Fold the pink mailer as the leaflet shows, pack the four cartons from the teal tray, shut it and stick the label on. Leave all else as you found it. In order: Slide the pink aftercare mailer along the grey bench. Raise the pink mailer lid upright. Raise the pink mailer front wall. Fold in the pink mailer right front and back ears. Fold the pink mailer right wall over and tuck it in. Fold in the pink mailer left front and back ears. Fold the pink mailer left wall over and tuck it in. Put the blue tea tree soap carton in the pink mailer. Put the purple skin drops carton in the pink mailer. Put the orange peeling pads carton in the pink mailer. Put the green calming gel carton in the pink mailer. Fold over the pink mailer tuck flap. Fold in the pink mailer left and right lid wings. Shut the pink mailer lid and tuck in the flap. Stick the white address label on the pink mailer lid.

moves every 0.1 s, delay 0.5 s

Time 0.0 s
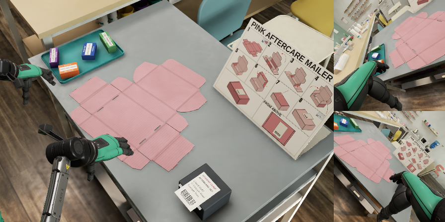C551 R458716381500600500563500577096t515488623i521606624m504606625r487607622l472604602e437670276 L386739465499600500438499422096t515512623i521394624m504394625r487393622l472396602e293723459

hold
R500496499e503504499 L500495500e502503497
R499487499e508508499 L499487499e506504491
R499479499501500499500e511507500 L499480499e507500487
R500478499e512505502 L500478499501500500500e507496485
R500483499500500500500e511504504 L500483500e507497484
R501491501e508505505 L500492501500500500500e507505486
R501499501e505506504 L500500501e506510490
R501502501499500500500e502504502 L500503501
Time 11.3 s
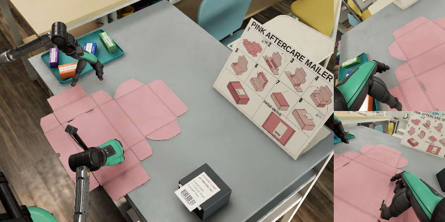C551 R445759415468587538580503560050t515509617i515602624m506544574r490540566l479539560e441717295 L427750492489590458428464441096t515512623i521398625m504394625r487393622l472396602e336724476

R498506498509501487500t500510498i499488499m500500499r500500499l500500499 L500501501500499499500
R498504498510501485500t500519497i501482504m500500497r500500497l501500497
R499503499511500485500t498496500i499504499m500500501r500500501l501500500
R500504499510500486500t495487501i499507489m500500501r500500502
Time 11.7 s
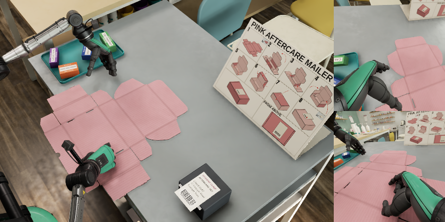C551 R439764418462574555580497559035t516515615i516587627m506543574r490540565l479539559e437720292 L437749498500570429431448449096t515512623i521398625m504394625r487393622l472396602e349718475

R500504499506501491500t495482501i499509490
Rt496487500i500502496l500500501
R501502500t497492499
hold
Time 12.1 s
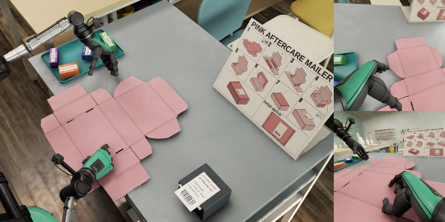C551 R438765417476571566577473557019t518525613i516574625m506543572r490540564l479539558e429726288 L438749498502569428431448449096t515512623i521398625m504394625r487393622l472396602e351717474

Rt497498500 L501500499499499500500
Rt498499500 L505499495491494500500
Rt498501501 L510498491483488499500
Rt499502501 L512499489479484499500
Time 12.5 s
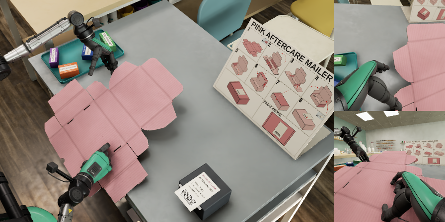C551 R438766417483568571574461555042t514506614i515583615m506543574r490540566l479539560e421732286 L438749498502569428431449449096t515512623i521398625m504394625r487393622l472396602e351717474

Rt499503501 L512499487478483499500
Rt500503500 L511499487478484498500
Rt500503500 L511499487478484498500
Rt500503499 L511499487478484499500
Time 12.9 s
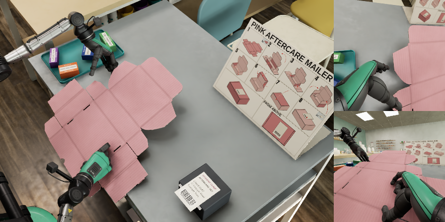C551 R438766417483568571574461555043t514505613i515583615m506543574r490540566l479539560e421732286 L440748496507562422434444450096t515512623i521398625m504394625r487393622l472396602e351717474

Rl500501500 L510499488479485499500
Rt500502500 L507500493487491499500
Rt499502500
hold
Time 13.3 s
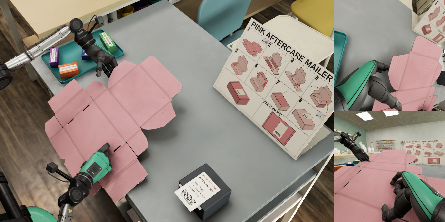C551 R438766417483568571574461555040t514508614i515583615m506543574r490540566l479539560e421732286 L446747489532531410446428456096t515512623i521398625m504394625r487393622l472396602e351724469

L500500499500500500500
Rl500499500
hold
R501501501499500501500
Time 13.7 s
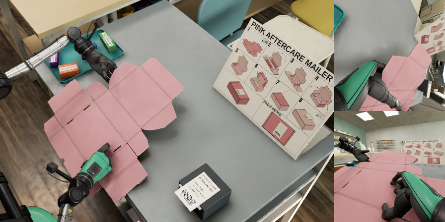C551 R438766417483568571574461555038t515511614i515583615m506543574r490540566l479540560e421732286 L450746486545513412450421464096t515512623i521398625m504394625r487393622l472396602e350729466

R501500502496500506500
R502498502492500511500
R500490501491500511500
R495482500492499507500t501499500e524476505
R479480506489496496500 Li500496498
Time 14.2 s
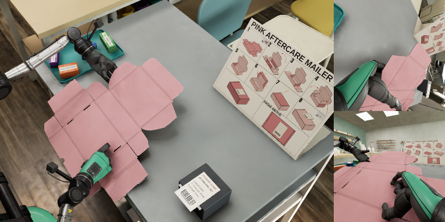C551 R438766417483568571574461555038t515511614i515583615m506543574r490540566l479539560e421732286 L450746486545513412450421464096t515512623i521398625m504394625r487393622l472396602e349729466

R463483513485493485500 Li500495498
R452488518482491478500
R449491521481490475500 L500500501i500494498
R447493522481490474500 Li500495498
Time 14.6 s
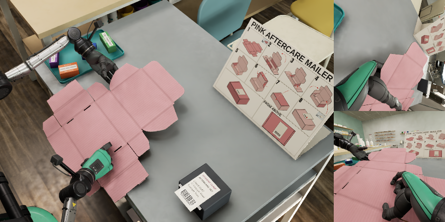C551 R438763418474573564579478558037t514511614i515583615m506543574r490540566l479539560e432723288 L450746486545513412451421464096t515512623i521398625m504394625r487393622l472396602e349729466

R450494520482491476500e496524576 Li500497499
R469496511489494485500e497511550 Li500501500
R489498503496498494500
R500500499
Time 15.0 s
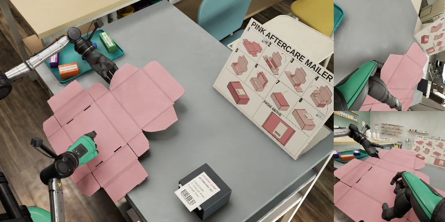C551 R422757423488589543567475570038t515510614i515583615m506543574r490540566l479539560e435732306 L450746486545513412450421464096t515512623i521397625m504394625r487393622l472396602e350729466

hold
hold
Li500501501
Rt504502501i500503501m500500501 Li500500501
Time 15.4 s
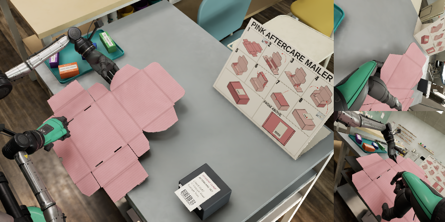C551 R406756429511596524551474582038t515510614i515583615m506543574r490540566l479539560e434739327 L450746486545512412450421464096t515512623i521394624m504394625r487393622l472396602e350729466

Rt529516503i501515502m500499515r500500505l500500501
Rt549537494i504535499m498529545r499507532l500500514
Rt549556478i507549486m497581543r494547553l493522540
Rt524565465i508537484m499601512r494592532l483565536
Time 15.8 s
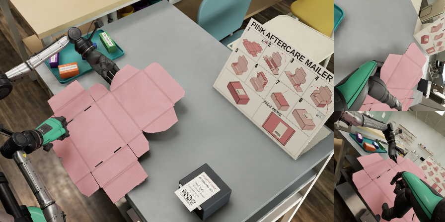C551 R407755429511596524551474582038t515510614i515583615m506543574r490540566l479539560e434739327 L450746486545513412450421464096t515512623i521394624m504394625r487393622l472396602e350729466

Rt491559464i507517489m501573485r494589499l481576511
Rt483536478i505509492m501529483l488555487
Rt488515491i503506494m500510491r499515489l498520488
Rt492505499m500506493r499508492l500508493
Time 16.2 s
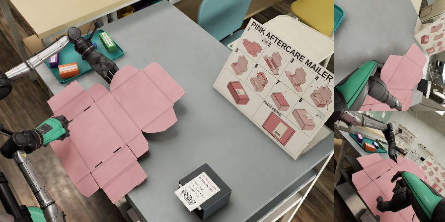C551 R407756429511596524551474582034t556535614i517611617m504557611r489541590l479538570e434739327 L450746486545513412450421464096t515512623i521396625m504394625r487393622l472396602e350729466

R501508505r499506494l500505494
R504524513i500500499 Li500498499
R505534517t501499500i500500499
R504533515500501500500t501499500i500499500
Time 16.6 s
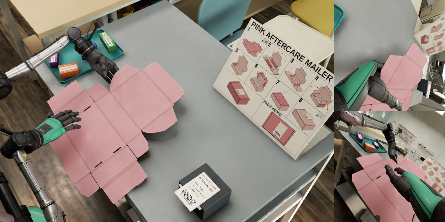C551 R407755429511596524551474582029t561601574i526642599m504648608r483638604l460616592e434739327 L450746486545513412450421464096t515512623i521396625m504394625r487393622l472396602e350729466

R502528510t499500500i500503496e495504502
R501523504t499501500
R500520500
R500520499m500500501
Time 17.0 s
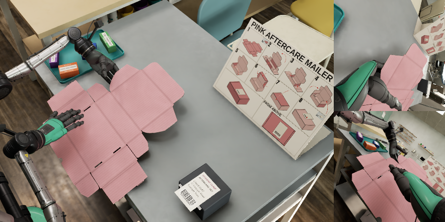C551 R408760431511596524551474582028t556604574i527642600m504653602r482644598l460622586e433740327 L450746486545513412450421464096t515512623i521396625m504394625r487393622l472396602e350729466

R500517499m500499502 L492493496504502495500
Ri501502497r501498503 L477482489511507486500i501495498e471520499
R500508499m501495506r501497504 L466475484516510480500
Rm500494507 L463476482517511478500i501495498
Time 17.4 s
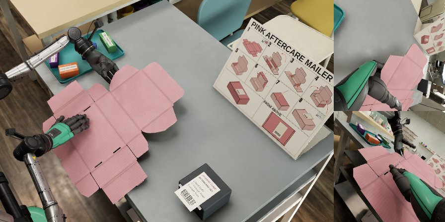C551 R409774436511596524551474582028t556604574i526640601m504654601r482645597l460622585e430742327 L450746486545513412450421464096t515512623i521398625m504394625r487393622l472396602e350729466

Ri500500498m500493509r500494507 L462481480517510477500
Ri500501498m500493509r500493508 L460488477517509476500i500497499
Ri500501497m500492510 L459496474517508476500
Ri500500497m500491510r500493508 L458503473517507476500
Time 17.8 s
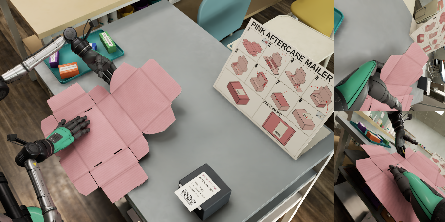C551 R409777436513595527551470581032t556604574i527643597m504658596r482649593l460622585e429743326 L444741483541517410438433459096t515512623i521396625m504394625r487393622l472396602e339736465

Rm500491510 L459507473518507482500i500502501
Rm500490510r501493508 L461509474520508493500i500503501
Ri500501499m500490510r501493509 L471507480517507500500i500504501
Rm500491510r501493508 L487503490i500502501m501504501
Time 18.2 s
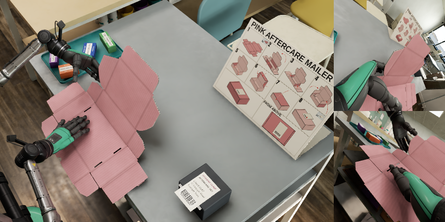C551 R409777436514595528550469581031t556604574i527643597m504657597r482648594l460622585e429743326 L427734473536527411415470456096t515512623i522391623m504394625r487393622l472396602e322746457

Ri500501501r500494506 L498501498501502501500
Ri500499502m499491509r500492508 Lm501504501
Ri500499502m499492508r500495505 Lr500502501
Rr500495505
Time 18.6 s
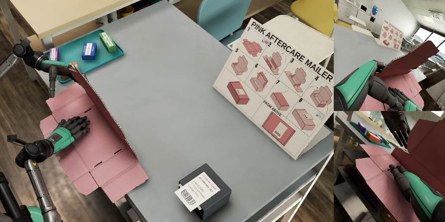C551 R409778436513595527550470581029t556604574i527643595m505654601r483645597l460622585e429743326 L409738462534545418408500461096t515512623i521393624m503391625r487392621l472396602e306750449

L500505493503501501500
L500513483510503504500m500503501
Rm499493508r500496504 L500517479514507505500
L501517484513512504500
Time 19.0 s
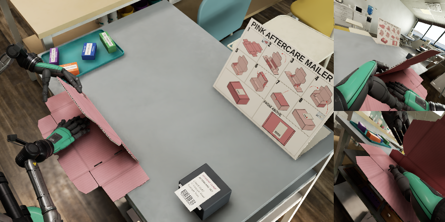C551 R409777436513595527550470581029t556604574i527644596m505653602r483644599l460622585e429743326 L408738461532548419407500463096t515512623i521394624m504393625r487392621l472396602e305750449

L501515493510518503500r501502500
Rm498493507r499496504 L501512503508523502500
L501510508506526501500m499500500r500502500
R500506499r500496504 L501509510505526501500m499500500
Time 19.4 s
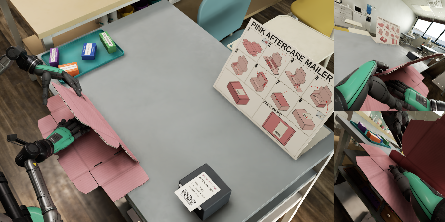C551 R409777436513595527550470581029t556604574i527644597m505653602r483644599l460622585e429743326 L407742457528557423406501466096t515512623i521394624m504395626r487393622l472396602e304750450

L502510511504524501500m499500500
L504513512502522502500r498501501
L504512509500516502500
L501509504500508502500m497504501
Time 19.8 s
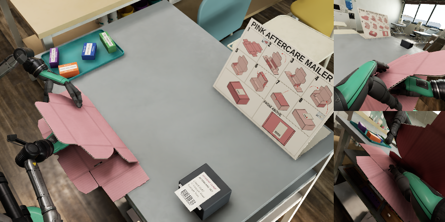C551 R409777436513595527550470581029t556604574i527644597m504653602r482644598l460622585e429743326 L406748455505569428400501494096t515513623i521394624m505395626r489394621l472396602e311746458

Lm496505501r497502501
L499506499m496506501
Rm499492508 Lm495507502r497503501
Lm495508502
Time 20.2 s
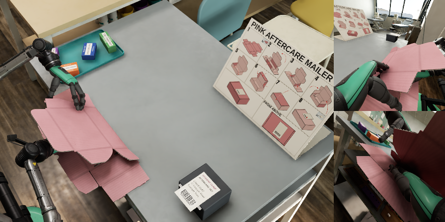C551 R409777436513595527550470581029t556604574i527644597m504654602r482644598l460622585e429743326 L407751460482572433404502528096t515512623i521394624m507391624r489393621l472396602e322740465

Lm495509502r497503501
Lr497503501
Lm495510502
Rr501496505
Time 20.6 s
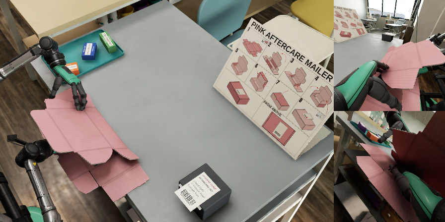C551 R409777436513595527550470581029t556604574i527644597m504654602r482644598l460622585e429743326 L407751461481573434405504531096t515512623i521394624m506390624r488393621l472396602e323740465

Lm495511502
Lr498503501
Rr500496504 Lm495512502
Rm499492509r500497504 L498503496500494505500
L495497490499483505500m495513503e477511488
Rr500497503 L494494487498476504500
Rm499492508r501493507 L496493487496474503500
Rm499493507r501493507 L498494489494474502500m499511501r501502501
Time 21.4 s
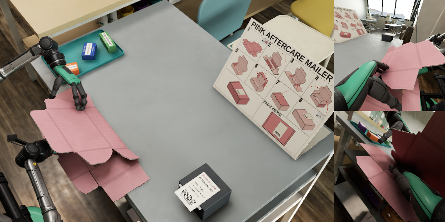C551 R409777436513595527550470581029t556604574i527644597m504653602r482645598l460622585e429743326 L407751461481573434405504531096t515512623i521394624m504391625r487393621l472396602e323740465

Rr500498502 L500494491492474501500
Rm499494506r500499500 L500489498489477500500m500506500r502499500
Rm499495505r501499499 L498482512485482498500t503499501m501503500r501498499
Rr501499499 L503480522482487495500m501500500r501498499
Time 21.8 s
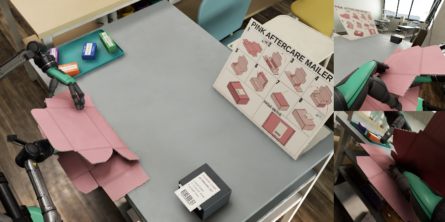C551 R409777436513595527550470581029t556604574i527644597m504653603r483644599l460622585e429743326 L406748456501570429400502501096t515512623i521394624m500396626r485395622l472396602e311745459

L514484525480491493500m501498500
Rm499494506r501497502 L520489522482494495500t499500500m502497499
Rr501498501 L519493516487496500500t499500500m502496499
Rr501497502 L516495511491497503500m503496499
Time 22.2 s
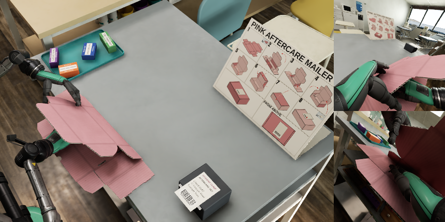C551 R409777436514595527550470581029t556604574i527644597m504652604r482643600l460622585e428743326 L407744455523561424404501471096t514513623i521394624m500402626r486395623l472396602e304749451

Rr500498502 L514495509493498505500m502496500
Rr500499502 L514496509494498506500
Rr500498503 L513497509494498507500
Rr500498503 L513498509495498507500
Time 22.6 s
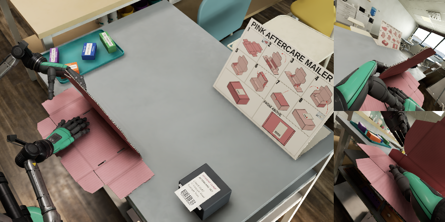C551 R409777436513595527550470581029t556604574i527644597m504653602r483644597l460622585e428743326 L413737464537538415409498459096t515512623i521394624m502399626r487394622l472396602e308751449

Rm499493508r500497504 L513498509495498507500
Rr500497504 L510499507496498505500
L505500504498499503500
Rr500497504
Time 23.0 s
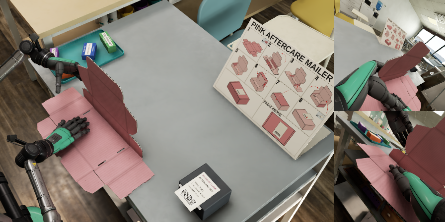C551 R409777436513595527551470581029t556604574i527644597m504654601r483644597l460622585e428743326 L420734468537531412411485457096t515512623i521394624m504394626r487394622l472396602e316748455

Rr500497504
hold
Rr500498503
Rr500498502 L501500501
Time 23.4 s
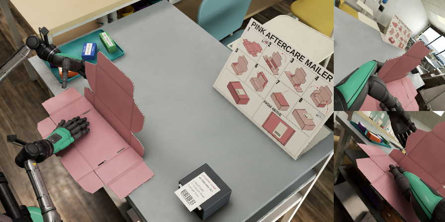C551 R409777436513595527550470581029t556604574i527644597m504654602r483644598l460622585e428743326 L424734471536529411413476457096t515512623i521394624m504394626r487394622l472396602e320746458

Rr500498502
Rm500493507r500499502 L502501501
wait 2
Rr500496504 L500500501
L500500502499499500500
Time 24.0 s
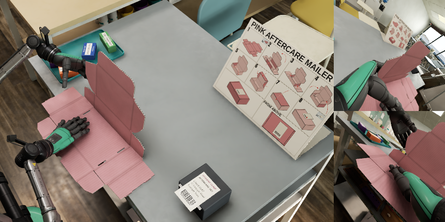C551 R409777436513595527550470581029t556604574i527644597m504654602r483645598l460622585e428743326 L424734471536529411413476457096t515512623i521394624m504394626r487394622l472396602e320746458

L503501508496495504500
Rr499498502 L503501517494491508500
L489501531496493506500
R500502499 L475501542501498504500
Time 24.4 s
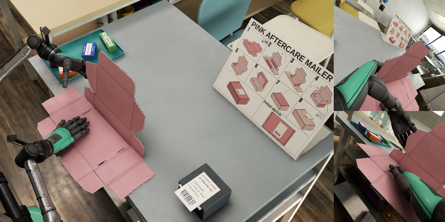C551 R409777436513595527551470581029t556604574i527644597m504654602r483645598l460622585e428743326 L424734471536529411413476457096t515512623i521394624m504394626r487394622l472396602e320746458

R500483493496497503500 L475500537512503506500
R504462487497494503500e519483492 L484498524523507510500
R520455481502498505500m500499501r500501499e523477479 L492495510531509513500
R536461477505505509500m500505495e519475466 L497495502534510514500
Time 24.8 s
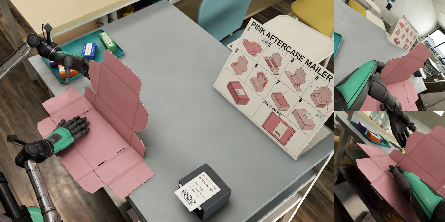C551 R409777436513595527550470581029t556604574i527644597m505653602r482645597l460622585e428743326 L423734478542526413419467451096t515512623i521394624m504394626r487394622l472396602e319744460

R548469476508510512500m500506494r501502498e514473457 L499496497535510515500
R555474476510513512500e510470454 L500496496535510515500
R557478476510514513500 L500497496535511515500
R554480478509513512500 L500497496532510513500
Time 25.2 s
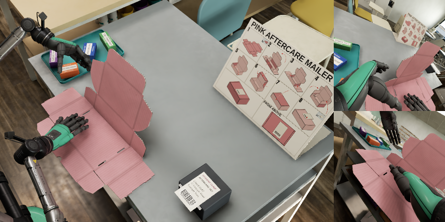C551 R410767432509596526547473584026t556604574i527644597m504647608r482643600l460622585e432740324 L415735490533550420420470449096t515512623i521394624m504394626r487394622l472396602e317738468

R534487487506508507500 L500499497520506508500
R511495496
L500500500
R499500501
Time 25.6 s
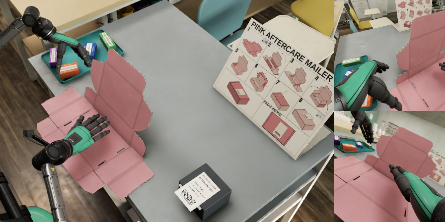C551 R431754422498593537564472571029t556604574i527644597m504653603r483645597l460622585e439728307 L413735490506588454417479448096t515512623i521394624m504394626r487394622l472396602e318728477

L500500500500500500500
hold
B496500500
B483500500
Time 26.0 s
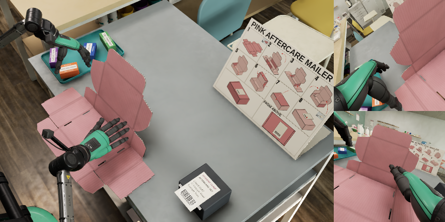C551 R443749418494589544573474563029t556604574i527644597m504653602r483645597l460622585e439720296 L413734490494597476415483450096t515512623i521394624m504394626r487394622l472396602e321723480

R498499499500500500500 B468501501
L495495496 B457501501
B454501501
B460501501
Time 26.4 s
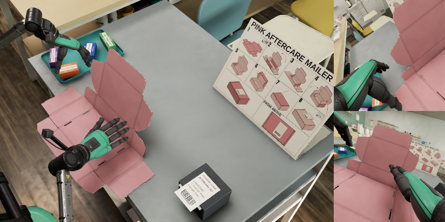C551 R443750418494589544573474563029t556604574i527644597m504653602r483645597l460622585e439720296 L413734490494597476415483450096t515512623i521394624m504394626r487394622l472396602e321723480

B475501501
hold
hold
hold
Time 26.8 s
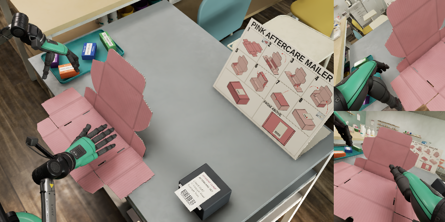C551 R428749408494589544573474563029t556604574i527644597m504653602r483645597l460622585e426720287 L398734480494597477415483450096t515512623i521394624m504394626r487394622l472396602e306723470

hold
hold
hold
hold
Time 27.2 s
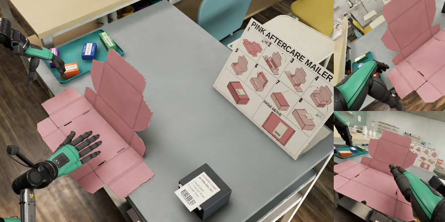C551 R424750405494590544573474563029t556604574i527644597m504653602r483645597l460622585e421720283 L393735477494597476415483450096t515512623i521394624m504394626r487394622l472396602e301723466

hold
hold
hold
Rt501499501i499499501
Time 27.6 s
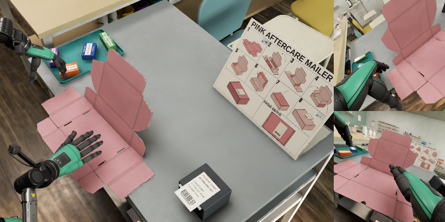C551 R423749405494589544573474563029t556604574i527644597m504653602r483645597l460622585e421720283 L393734477494597476415483450096t515512623i521394624m504394626r487394622l472396602e301723466

Rt516486508i497493508m499485513r500495505l500500501
Rt523458526i493480518m499441523r501464522l501486512
Rt506430542i491470522m501403497r505416512l508448519
Rt465413542i492471518m503414462r507406469l517422492
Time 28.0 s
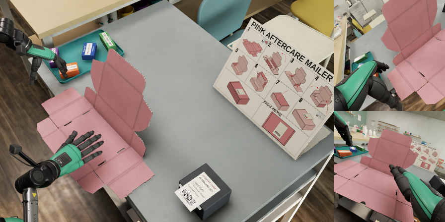C551 R424750405494590544573474563029t556604574i527644597m504653602r483645597l460622585e421720283 L393734477494597476415483450096t515512623i521394624m504394626r487394622l472396602e301723466

Rt445425523m502456451r505440449l516438462
Rt455454506l516475459
Rt479479497l505497482
Rt492492498r500500494l501500495
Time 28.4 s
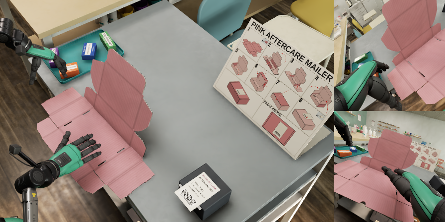C551 R424750405494590544573474563026t577564600i519624615m504587624r485600620l463601600e421720283 L393734477494597476415483450096t515512623i521394624m504394626r487394622l472396602e301723466

Rt493497499m500500499r500500498
Rr500500498l500500498
hold
Rl500500499
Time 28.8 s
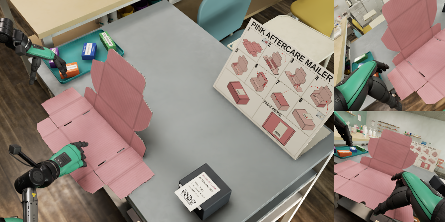C551 R423750405494589544573474563067t524492625i515606623m506544576r490540570l479539563e421720283 L393734477494597476415483450096t515512623i521394624m504394626r487394622l472396602e301723466

hold
hold
hold
hold
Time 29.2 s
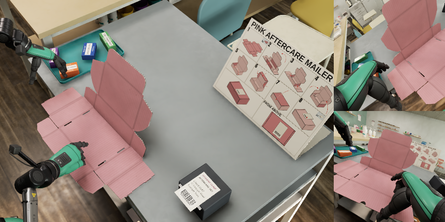C551 R424750405494590544573474563072t515488623i515606624m506543574r490540567l479539560e421720283 L393734477494597476415483450096t515512623i521394624m504394626r487394622l472396602e301723466

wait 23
L499513477507501495500
L498526454513502489500
L496531443516503487500
L496530443516504487500
L498532444515504487500
L500534450513503488500
L503534470509502492500
L507533492504501497500
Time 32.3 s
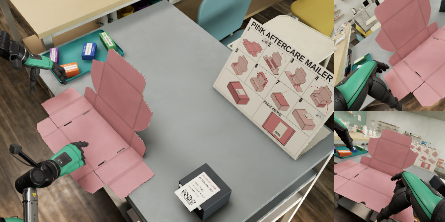C551 R424750405494590544573474563072t515488623i515606624m506543574r490540567l479539560e421720283 L393742465504599489413498450096t515512623i521394624m504394626r487394622l472396602e291729462

L511522506
L512508511500500500500
L513500512
L513497511
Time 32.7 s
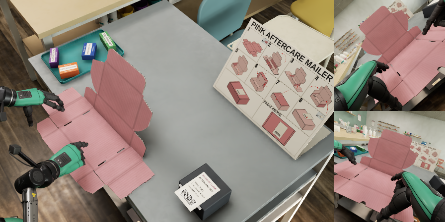C551 R423750405494590544573474563072t515488623i515606624m506543574r490540567l479539560e421720283 L393754445520598508413522456096t515512623i521394624m504394626r487394622l472396602e283736454

L508484504498501503500
L503472497496502509500
L509473495493503518500
L519480497489505526500
